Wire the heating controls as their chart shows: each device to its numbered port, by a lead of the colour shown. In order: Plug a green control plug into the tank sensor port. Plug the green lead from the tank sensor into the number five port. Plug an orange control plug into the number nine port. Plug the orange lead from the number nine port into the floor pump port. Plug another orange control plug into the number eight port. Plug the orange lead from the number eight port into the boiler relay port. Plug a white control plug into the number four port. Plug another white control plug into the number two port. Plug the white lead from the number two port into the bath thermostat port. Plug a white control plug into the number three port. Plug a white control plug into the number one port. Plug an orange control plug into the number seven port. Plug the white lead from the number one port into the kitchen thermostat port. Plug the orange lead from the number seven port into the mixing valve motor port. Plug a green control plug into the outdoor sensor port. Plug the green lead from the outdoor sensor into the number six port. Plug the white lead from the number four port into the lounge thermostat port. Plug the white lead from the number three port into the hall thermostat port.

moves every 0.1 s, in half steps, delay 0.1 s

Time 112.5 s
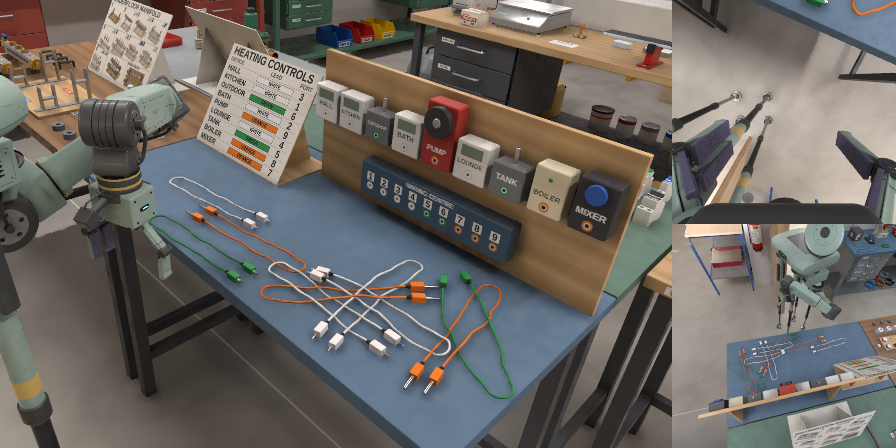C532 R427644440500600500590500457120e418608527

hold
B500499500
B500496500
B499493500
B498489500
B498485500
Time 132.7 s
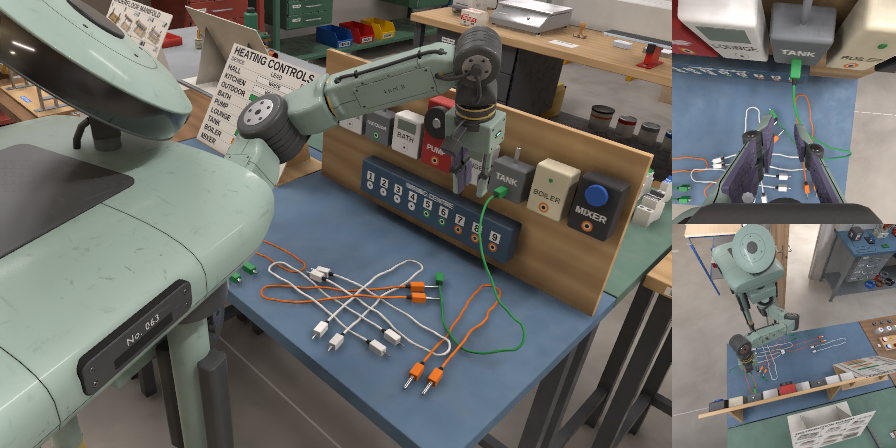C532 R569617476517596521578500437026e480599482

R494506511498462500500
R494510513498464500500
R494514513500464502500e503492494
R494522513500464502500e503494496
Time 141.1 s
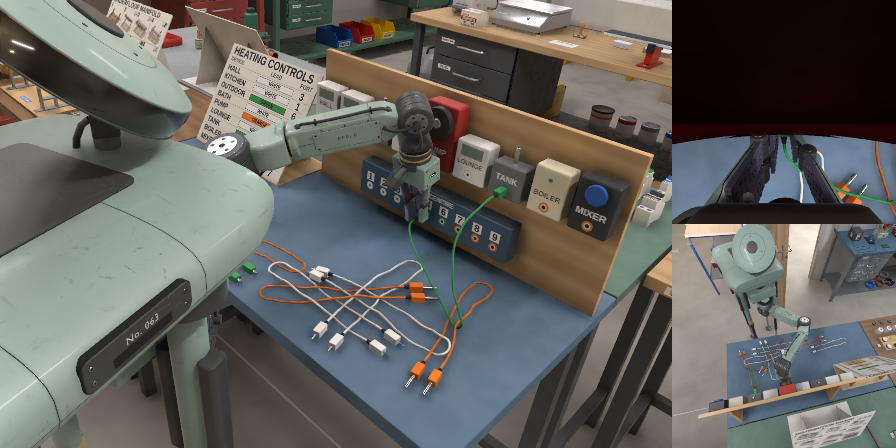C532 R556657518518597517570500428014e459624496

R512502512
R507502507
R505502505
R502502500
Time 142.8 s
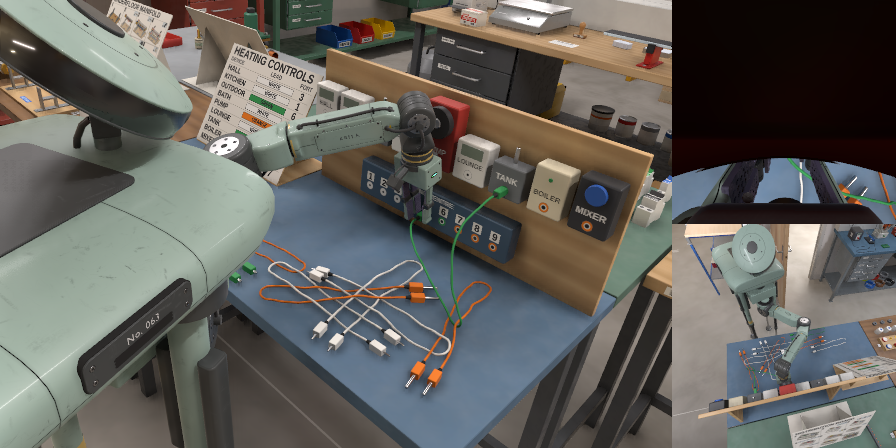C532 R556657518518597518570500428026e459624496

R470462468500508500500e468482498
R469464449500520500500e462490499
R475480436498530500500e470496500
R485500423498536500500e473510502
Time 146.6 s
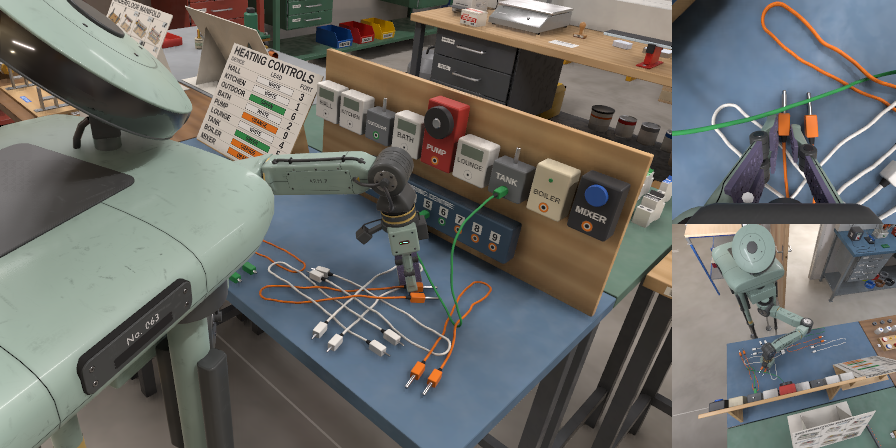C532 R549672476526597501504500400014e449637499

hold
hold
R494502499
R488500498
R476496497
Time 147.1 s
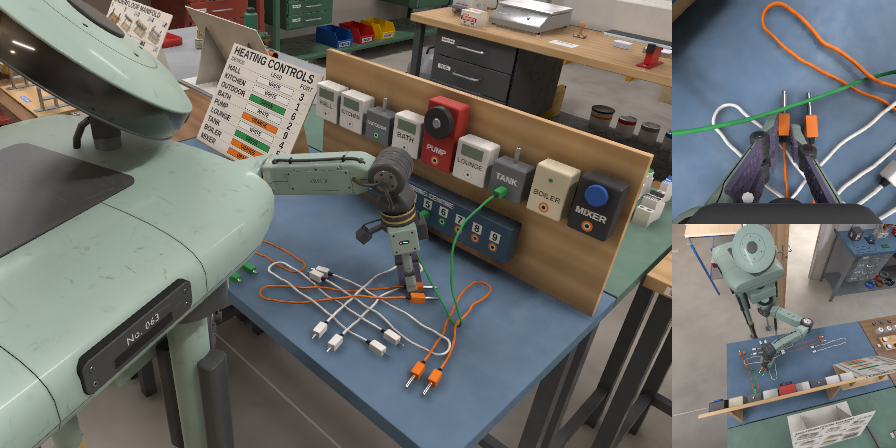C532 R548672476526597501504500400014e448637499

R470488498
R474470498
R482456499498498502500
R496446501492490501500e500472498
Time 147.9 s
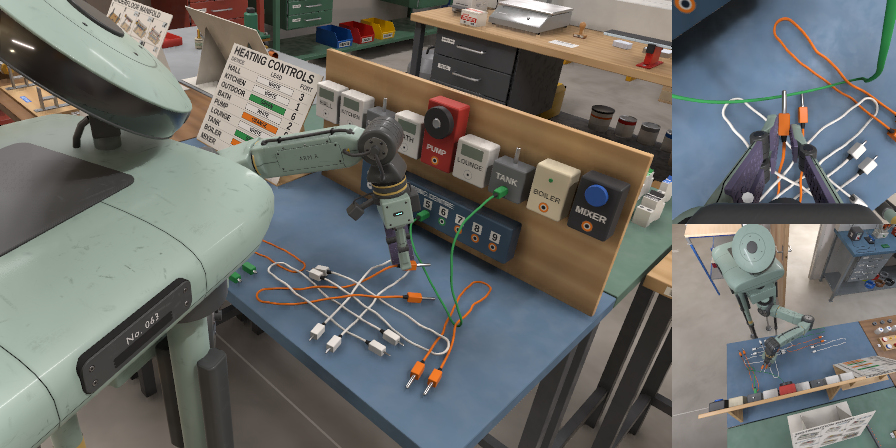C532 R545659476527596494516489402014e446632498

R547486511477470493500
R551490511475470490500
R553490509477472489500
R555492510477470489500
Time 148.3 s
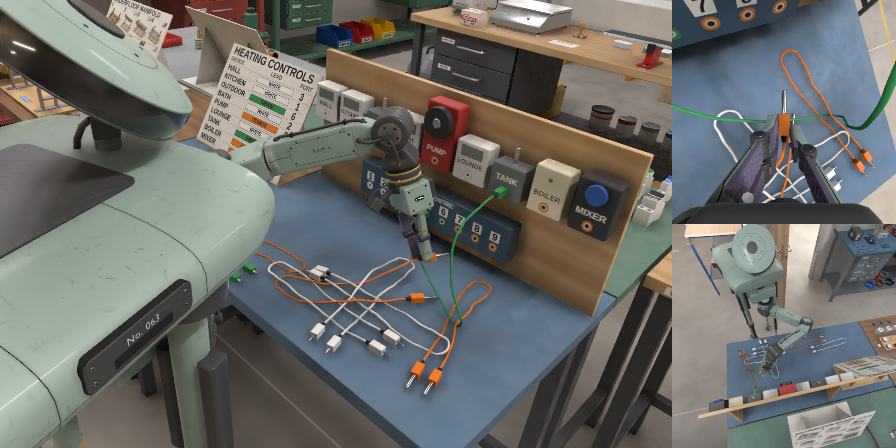C532 R554655479534593484536471411014e451634498

R555494510480470487500
R551496511480470485500
R547498509480470485500e500524502
R541506508482472483500e496526501
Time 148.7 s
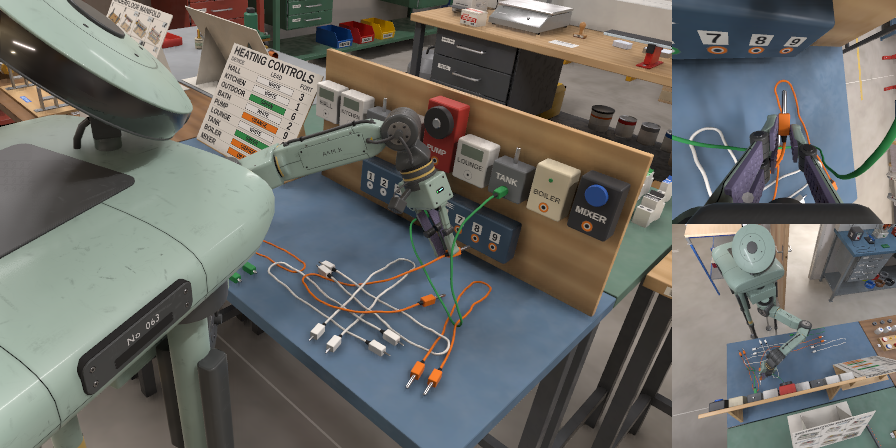C532 R566654481546586478550454427014e455638499

R536510505484476486500e492524501
R530516504489484490500e502522500
R526512504
R520512501500498498500
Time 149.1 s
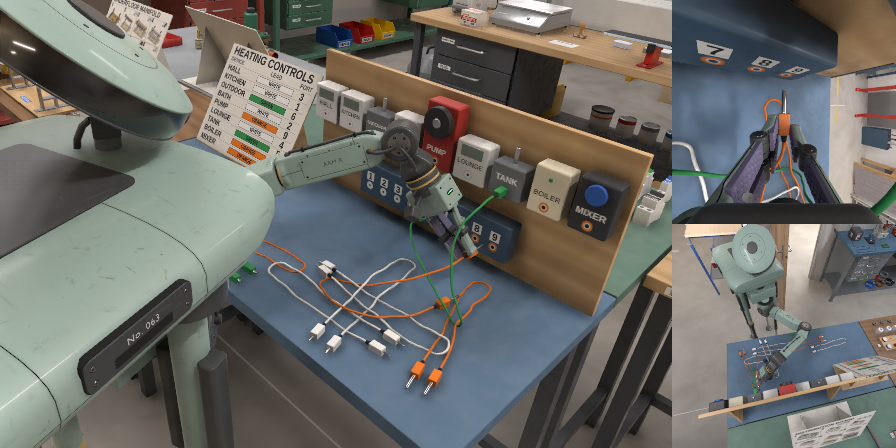C532 R574656482558579477557442442014e455643499

R514510502
R508506501
hold
R500502498
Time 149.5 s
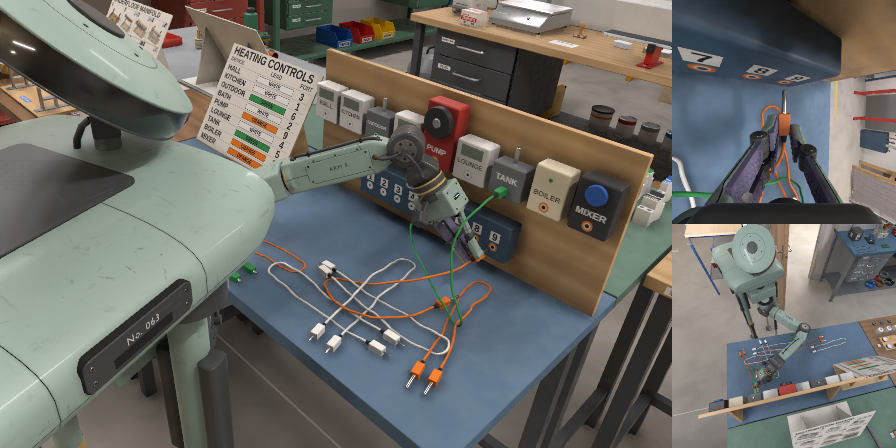C532 R577658483558578478557441443014e458644499

hold
R500500500
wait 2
R502500502
R503500505
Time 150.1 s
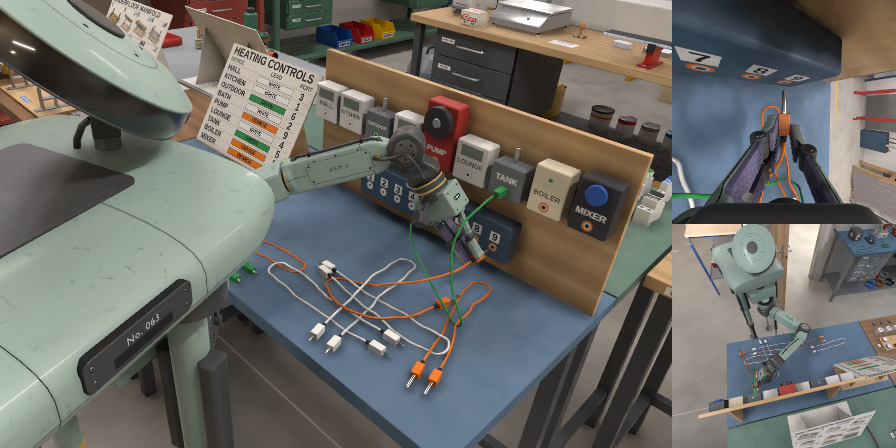C532 R577658482558578478557441442014e458644499

R505500505
R507500505498500502500
R509500509
R510500512
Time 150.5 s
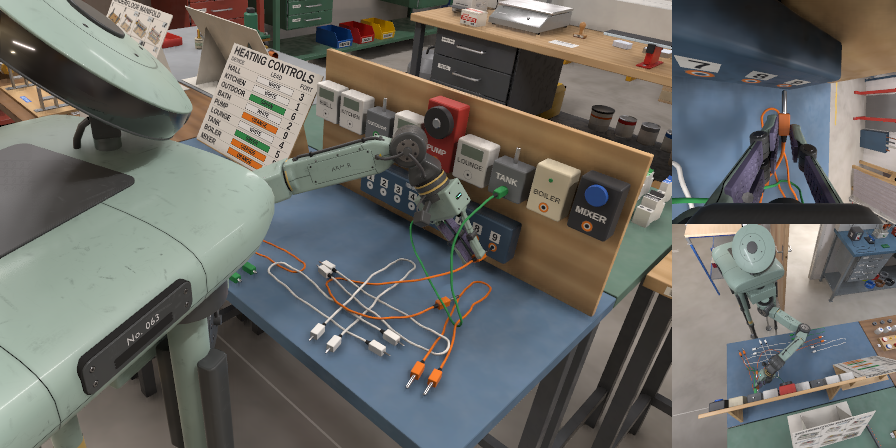C532 R578658483558578477557441443014e459644499

R512500514
R514500514
R516502514
R514502514
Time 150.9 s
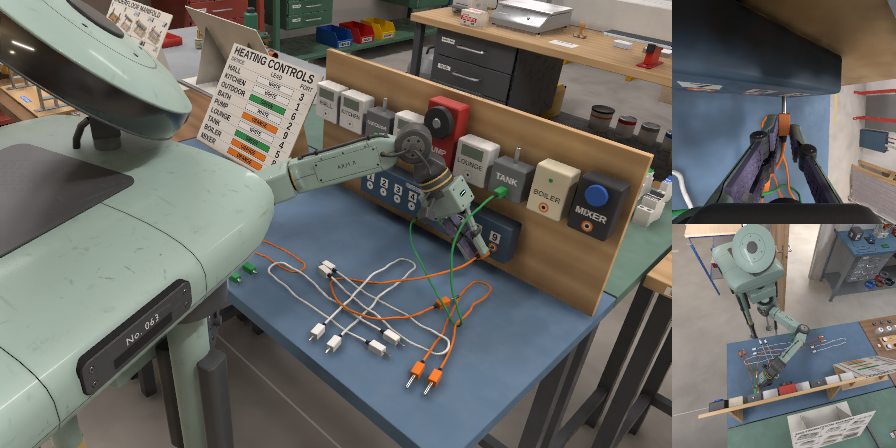C532 R581658486558578477557441443014e462644498

R516502514
R516502514
R518502517
R520502519
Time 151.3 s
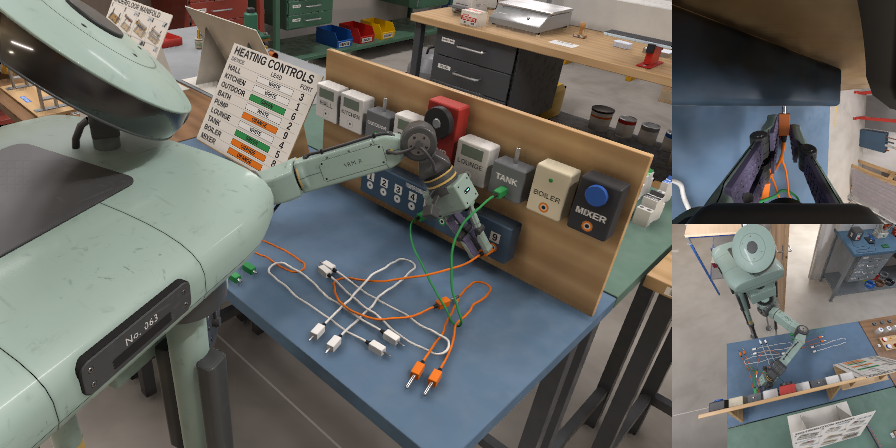C532 R583658488557579476557441443014e464643498

R514502514
hold
R507502505
R504502503
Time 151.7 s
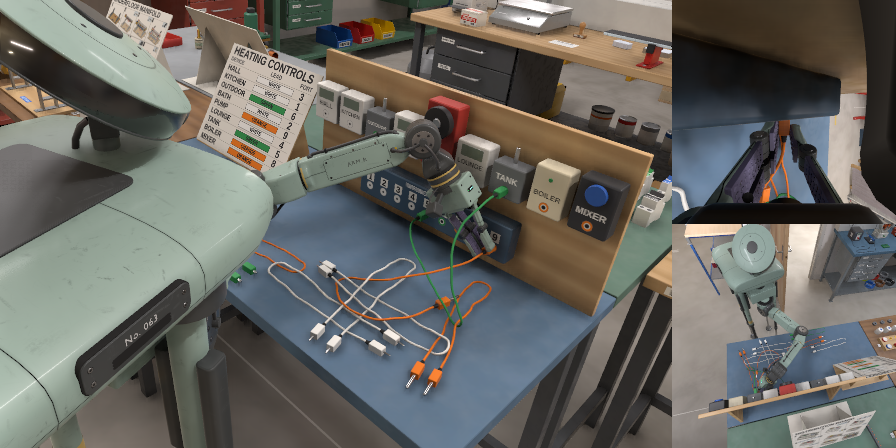C532 R584658490557579476557441443014e466643498

R500502500e490498503
R496502497e492498503
Re496500501
hold
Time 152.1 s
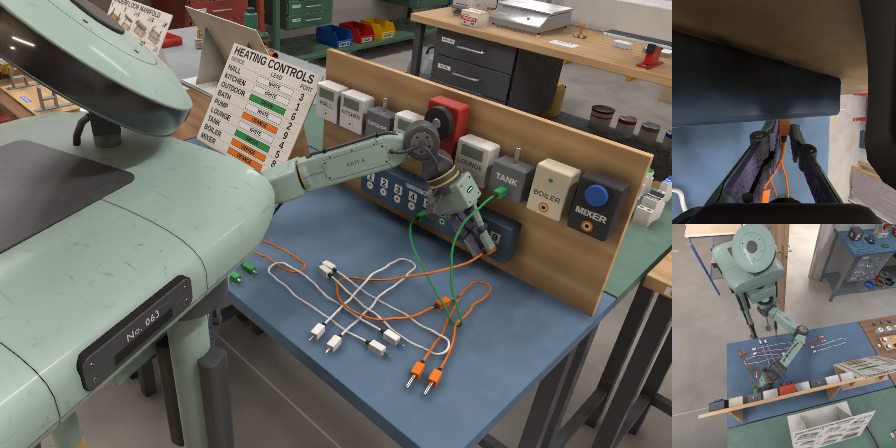C532 R584658490558578477557441443014e465643498

hold
R496500497500500502514
R496500497500500502512
hold
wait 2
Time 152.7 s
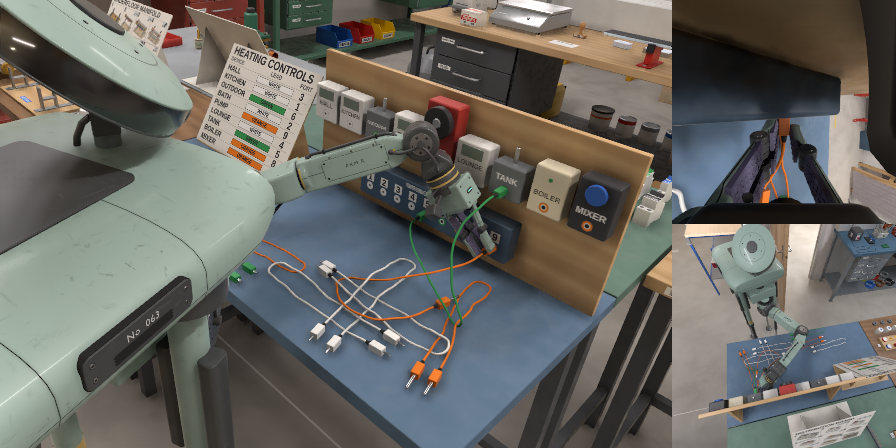C532 R584658489558578478557441443016e465643498

hold
hold
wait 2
R498498498
R492496497
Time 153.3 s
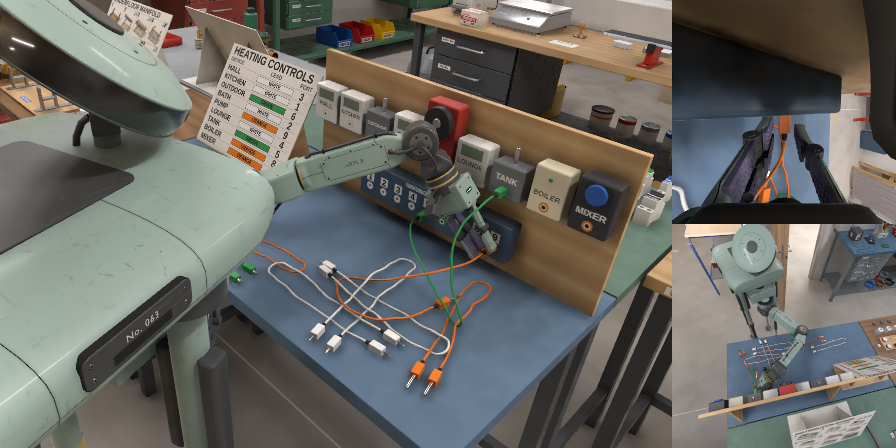C532 R584658489558579477557441443026e465643498

R475484492502500500500
R457472488504502503500
R441472478511504510500e461466503
R432480468520508517500e466448499
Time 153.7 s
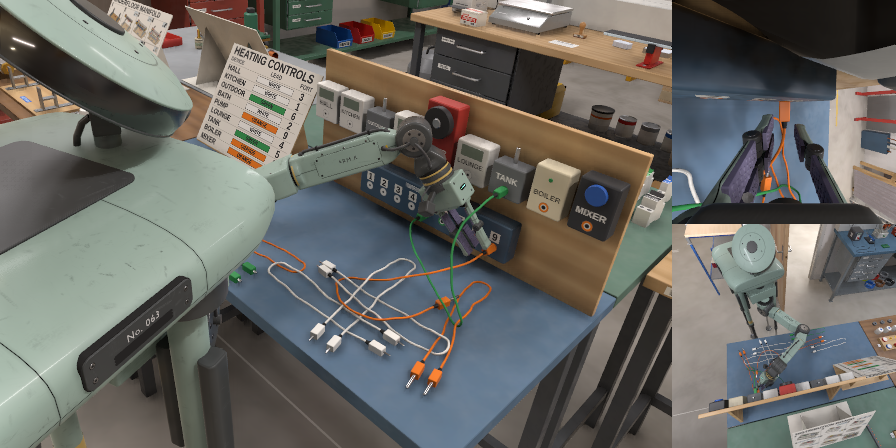C532 R579654488557579478558442442026e461642499

R427492456525510522500e466446497
R429504448527510522500
R429514446529510522500
R433520446529510522500
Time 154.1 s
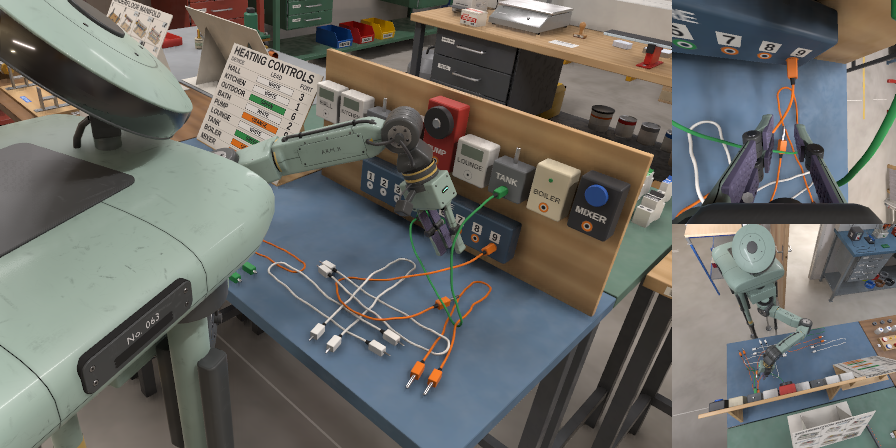C532 R564652479545589490560461430026e453631498

R443522448529510522500e497450490
R453524447529512522500e510446487
R478528455526510520500
R503532464522508515500
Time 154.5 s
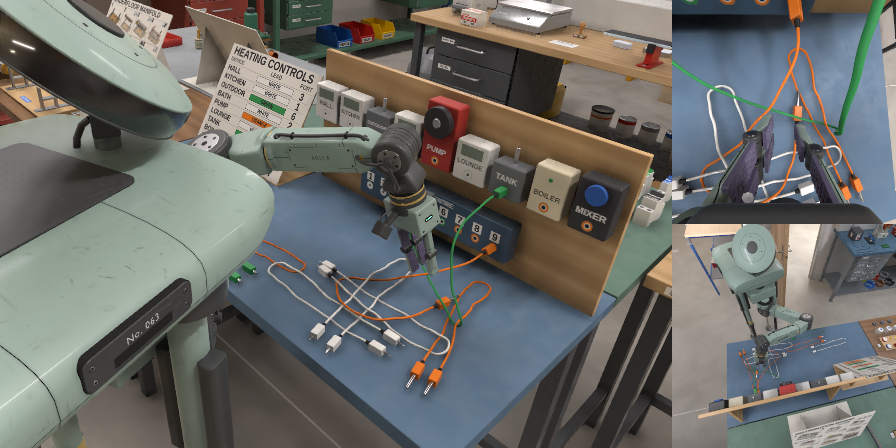C532 R551657467531595507559487420026e452621496

R518532474513504510500
R523528479
R520520487
R516514490
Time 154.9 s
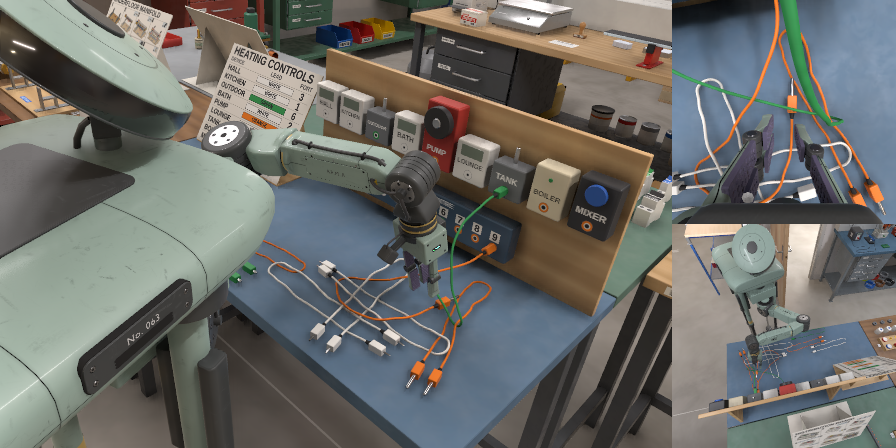C532 R554663461524596517556500417026e461617495

R509508493
R505504497
hold
hold
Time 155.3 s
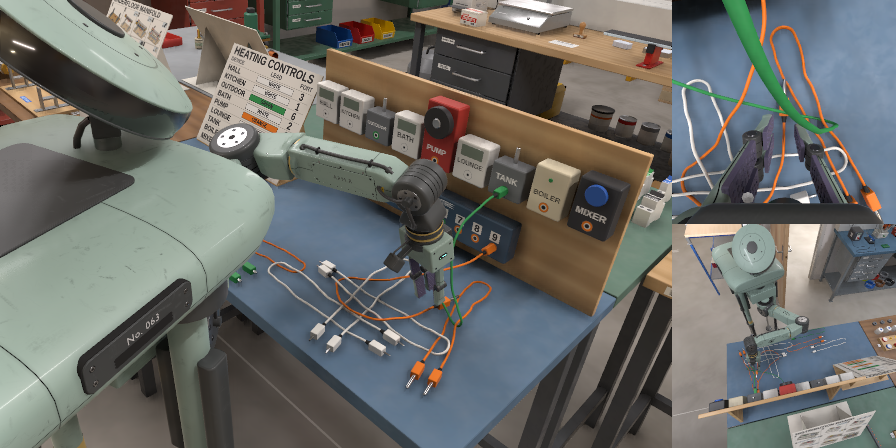C532 R556665460524596516556500417026e464618494

hold
R500502500
R498506500
R498510498
R498514498
R498518498
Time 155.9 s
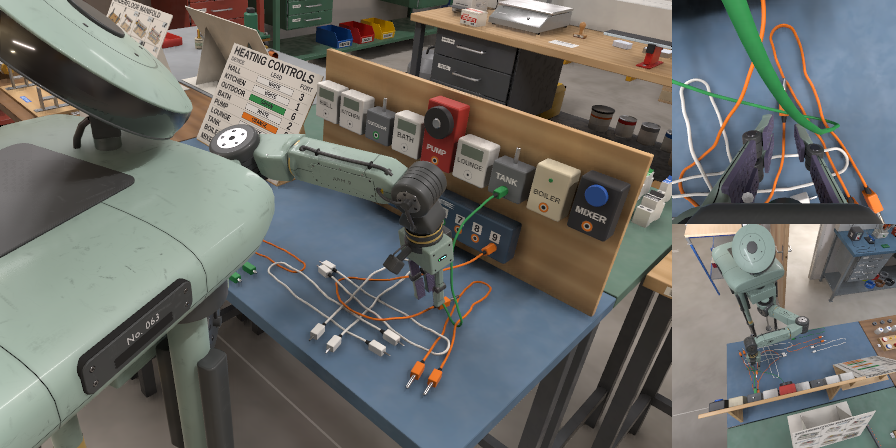C532 R556667459524596516556500417026e463619495

R498522500
R500524500e498504502
R502522500
R507512505
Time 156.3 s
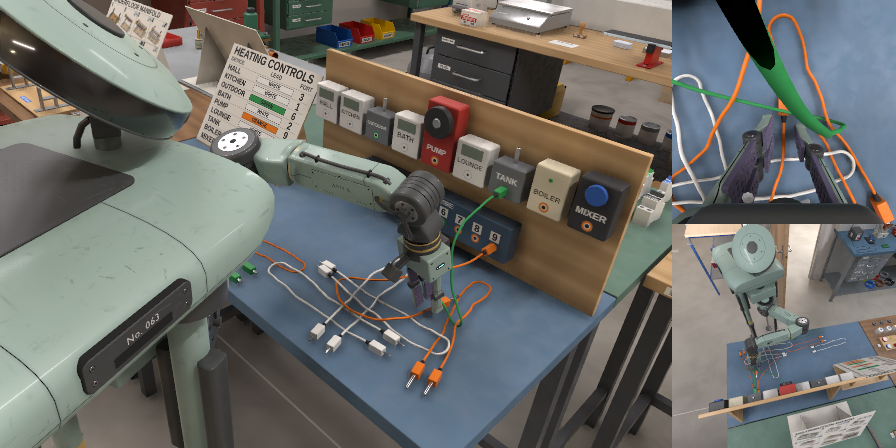C532 R556671459524596516556500417026e463620495

R515504510
R524500515
R528500518
R522500515
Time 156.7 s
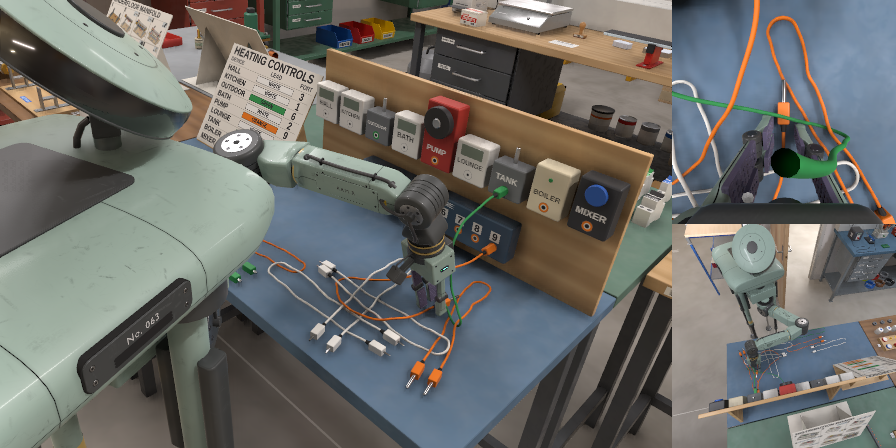C532 R559673461524596516556500417026e465621495

R515500510
R504500503
R496500497
R493500495
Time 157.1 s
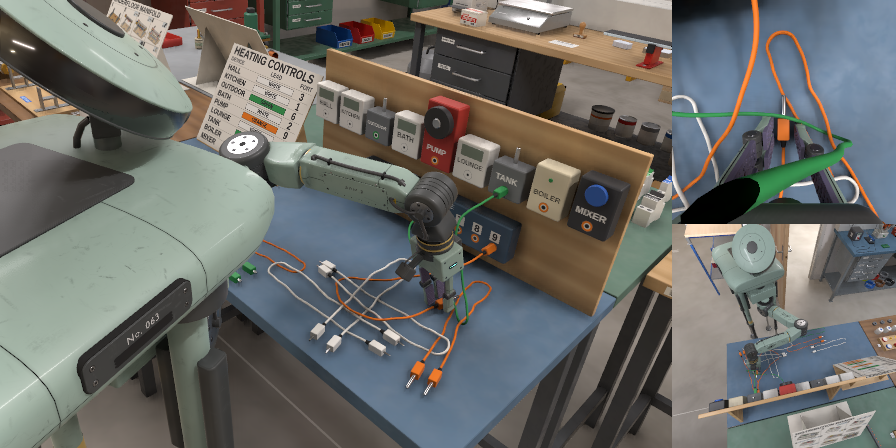C532 R562673463524596516556500417026e467622495

R493502495
hold
hold
hold
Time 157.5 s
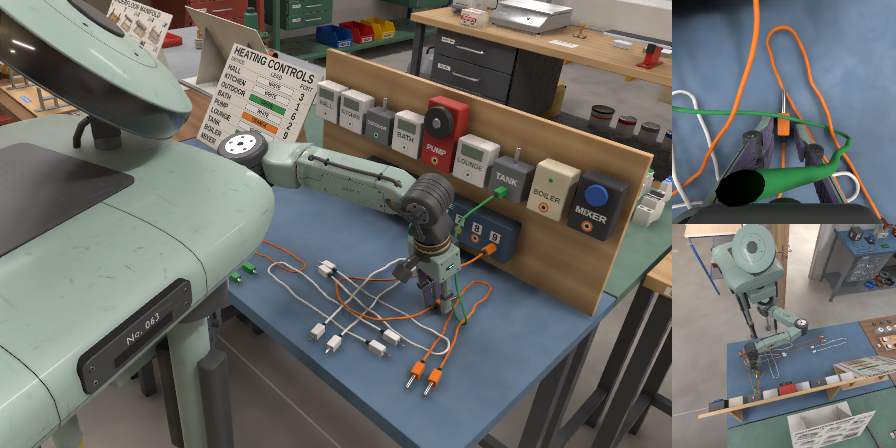C532 R561673463524596516556500417026e466622495

hold
R500500500500500500474
hold
hold
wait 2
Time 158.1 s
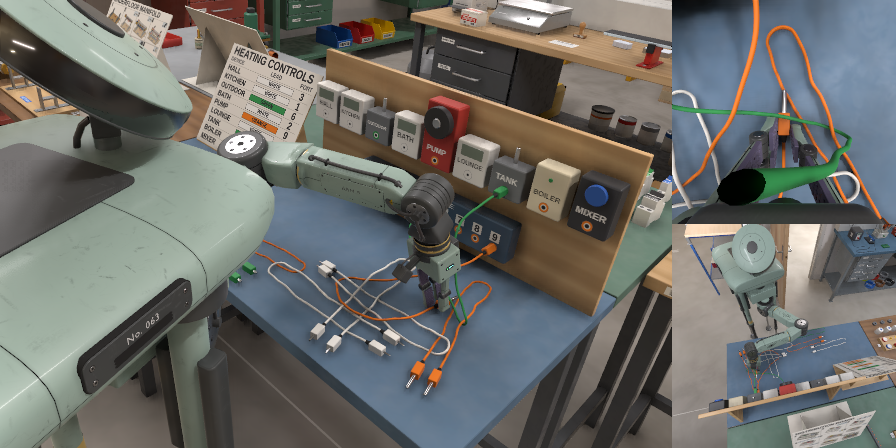C532 R561673463524596516556500417015e466622495

hold
hold
hold
hold
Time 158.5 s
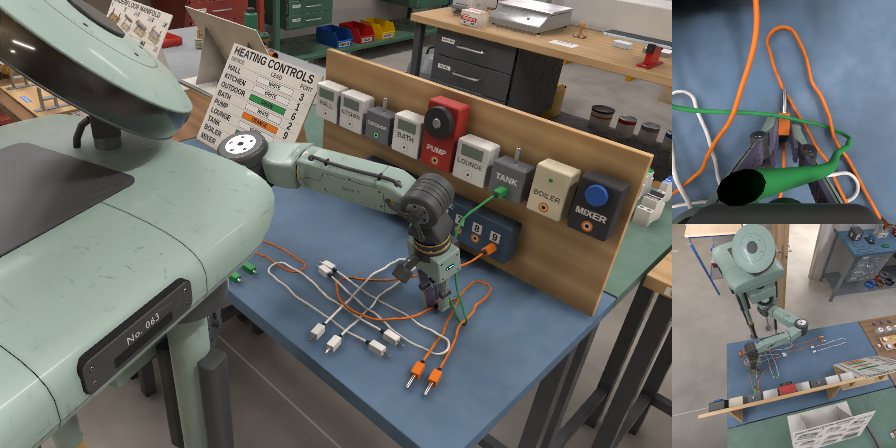C532 R561673463524596516556500417014e466622495

hold
R493500495
R483496490
R464490481
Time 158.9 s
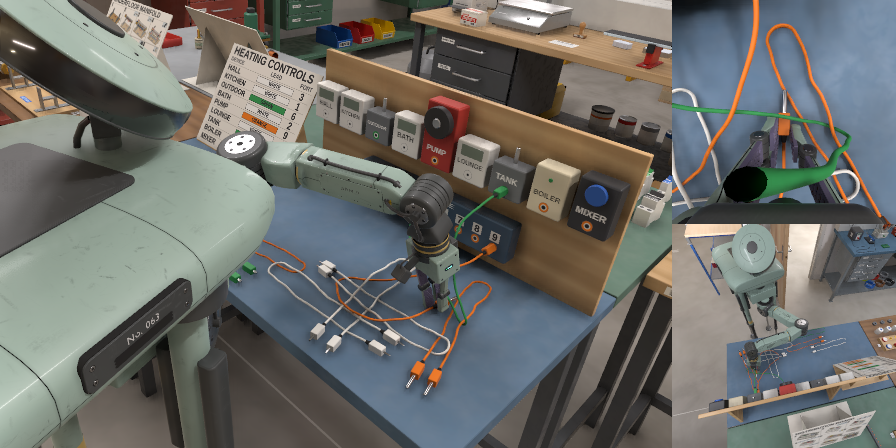C532 R560673462524596516556500417014e466622495

R449484475500498500500e466482499
R443468490500496500500
R444450512500494500500
R454436538500492500500
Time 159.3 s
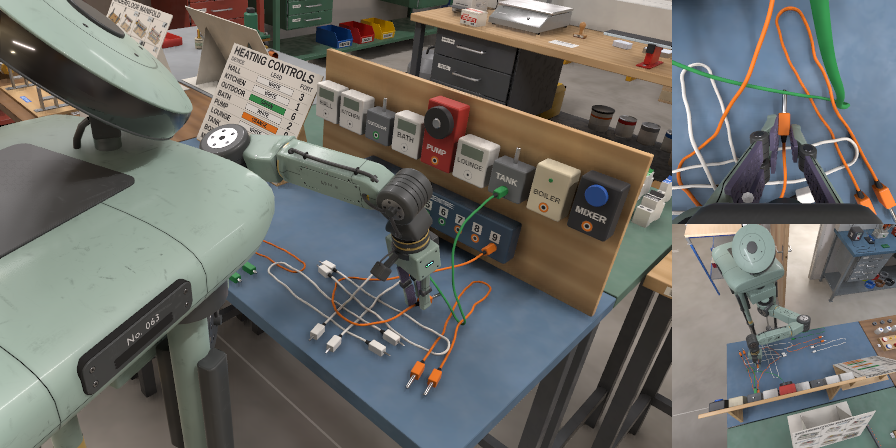C532 R549667459525595517558500418014e459619495

R464424558500492502500
R478420572500492502500e459476492
R491422580500494500500e473474490
R500424585502492500500
